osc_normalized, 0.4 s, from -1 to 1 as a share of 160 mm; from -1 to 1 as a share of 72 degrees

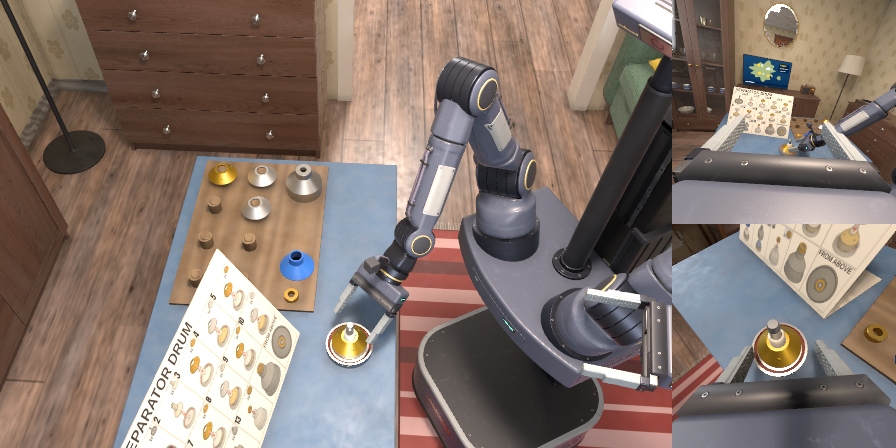R 515 -44 61, 69 23 -69, 33 -95 1, 88. L 300 288 412, 77 -64 -7, -63 -77 8, 110. Base. Camera 816 534 1213, -25 -57 -78, -91 41 0

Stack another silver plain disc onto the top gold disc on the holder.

[0.022, -0.530, 0.088, 0.001, -0.013, -0.188, -0.65, -0.005, 0.000, 0.001, 0.000, 0.000, 0.000, -1.00, 0.000, 0.000, 0.000]
